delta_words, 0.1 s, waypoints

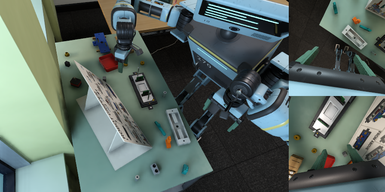R -41 743 713, -3 100 -6, -32 -6 -95, 62. L 345 647 378, 0 100 0, -65 0 76, 110. Base. Camera 874, 7 81 58, 100 -9 0

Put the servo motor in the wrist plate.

R left 30 tipnear 1 cw 10 L right 0 B500500500
